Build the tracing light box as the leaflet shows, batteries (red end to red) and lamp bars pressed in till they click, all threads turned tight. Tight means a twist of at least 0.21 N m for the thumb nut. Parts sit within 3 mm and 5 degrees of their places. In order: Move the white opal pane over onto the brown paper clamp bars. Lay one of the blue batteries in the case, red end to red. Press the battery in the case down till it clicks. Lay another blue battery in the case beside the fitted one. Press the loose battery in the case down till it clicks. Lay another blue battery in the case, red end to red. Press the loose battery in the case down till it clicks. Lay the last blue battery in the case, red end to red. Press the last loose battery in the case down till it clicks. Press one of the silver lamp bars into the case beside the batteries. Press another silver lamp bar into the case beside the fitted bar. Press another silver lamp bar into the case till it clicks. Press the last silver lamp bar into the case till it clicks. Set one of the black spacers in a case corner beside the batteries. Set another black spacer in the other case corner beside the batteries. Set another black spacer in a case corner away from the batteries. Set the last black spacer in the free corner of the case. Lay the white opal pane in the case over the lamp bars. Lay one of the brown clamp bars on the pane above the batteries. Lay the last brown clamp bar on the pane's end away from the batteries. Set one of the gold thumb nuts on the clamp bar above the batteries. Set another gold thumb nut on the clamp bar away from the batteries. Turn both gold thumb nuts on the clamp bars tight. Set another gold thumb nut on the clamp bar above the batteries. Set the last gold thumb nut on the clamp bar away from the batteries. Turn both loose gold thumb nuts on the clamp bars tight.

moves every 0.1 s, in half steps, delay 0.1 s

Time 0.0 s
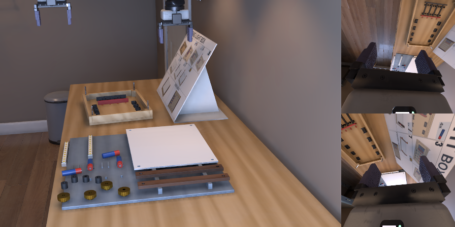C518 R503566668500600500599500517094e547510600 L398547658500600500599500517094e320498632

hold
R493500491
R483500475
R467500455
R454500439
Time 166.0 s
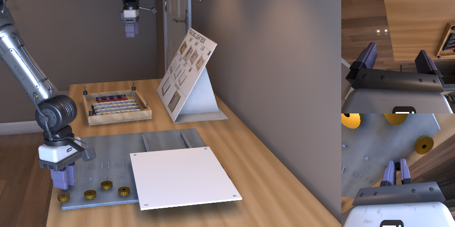C518 R433625503500600500453500412015e391510524 L456574766500600500491500400094e419479820

R504422505
R506410521
R518434555
R528470590
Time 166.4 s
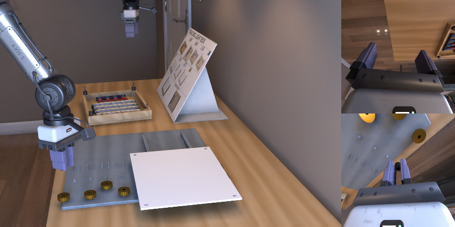C518 R434608506500600499453499412015e390494519 L456574766500600500491500400094e419479820

R533494612
R535498611
R535500608
R535500608
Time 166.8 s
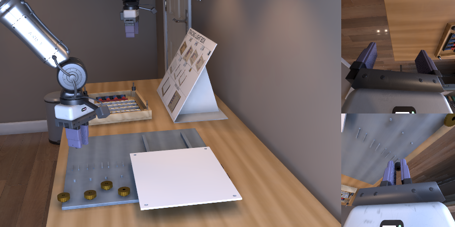C518 R441606528500600500453500411015e391498520 L456574766500600500491500400094e419479820

R535500611
R535500608
R535502608e520560522
R535502608e526562526
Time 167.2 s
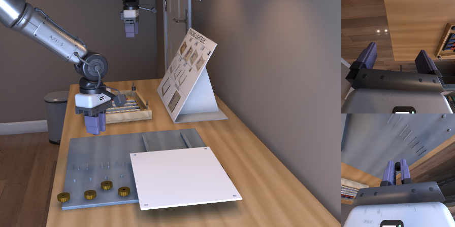C518 R448606549500600500453500412015e393506523 L456574766500600500491500400094e419479820

R533500609
R533500609
R533500609
R535500608
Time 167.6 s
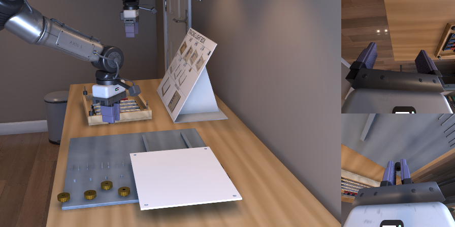C518 R457606574500600500453500411015e400524532 L456574766500600500491500400094e419479820

R535500608
R533502609
R533502609
R535500608
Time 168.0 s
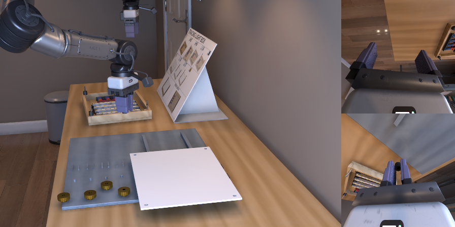C518 R464607597500600500454500411015e409539545 L456574766500600500491500400094e419479820

R535500608e553552573
R535500608
R535500608
R531500603
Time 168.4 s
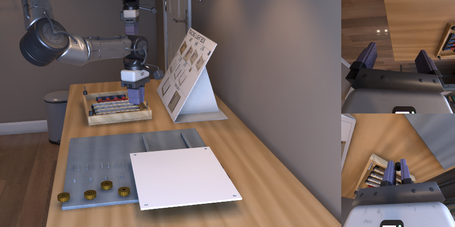C518 R472607620500600500453500411015e420550561 L456574766500600500491500400094e419479820

R525504582
R518508557
R510506528
hold
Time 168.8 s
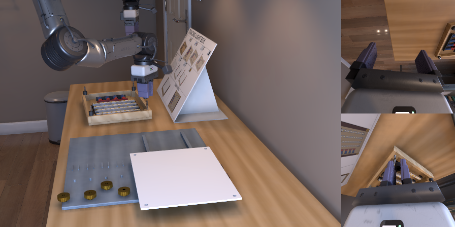C518 R477608636500600500453500411015e426554573 L456574766500600500491500400094e419479820

hold
hold
hold
hold
hold
